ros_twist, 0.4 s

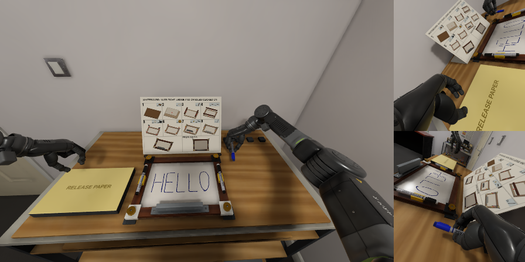R 592 -267 68, -20 11 -97, 32 95 4, 6, tips 15 35 125, 24 57 126, 7 57 125, -10 43 56, -22 42 51. L 520 395 135, 1 -2 -100, -78 63 -3, 27, tips 15 -25 124, 24 -67 125, 6 -68 125, -10 -41 66, -21 -39 60. Base. Head -8 30. Camera 135 -12 533, 80 -12 -59, -14 -99 1

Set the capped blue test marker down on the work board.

right_twist: {linear: {x: 0.008, y: -0.019, z: -0.036}, angular: {x: -0.06, y: 0.04, z: -0.03}}
right_gripper: {position: 0.000}
right_thumb: {thumb_x: 0.000, thumb_y: 0.000, thumb_z: 0.000}
right_index: {index_x: 0.000, index_y: 0.000, index_z: 0.000}
right_middle: {middle_x: 0.000, middle_y: 0.000, middle_z: 0.000}
right_ring: {ring_x: 0.000, ring_y: 0.000, ring_z: 0.000}
right_little: {little_x: 0.000, little_y: 0.000, little_z: 0.000}
left_twist: {linear: {x: 0.003, y: 0.014, z: -0.001}, angular: {x: 0.03, y: 0.03, z: 0.06}}
left_gripper: {position: 0.027}
left_thumb: {thumb_x: 0.000, thumb_y: 0.000, thumb_z: 0.000}
left_index: {index_x: 0.000, index_y: 0.000, index_z: 0.000}
left_middle: {middle_x: 0.000, middle_y: 0.000, middle_z: 0.000}
left_ring: {ring_x: 0.000, ring_y: 0.000, ring_z: 0.000}
left_little: {little_x: 0.000, little_y: 0.000, little_z: 0.000}
cmd_vel: {linear: {x: 0.000, y: 0.000}, angular: {z: 0.000}}
head: {pan: 0.00, tilt: 0.00}
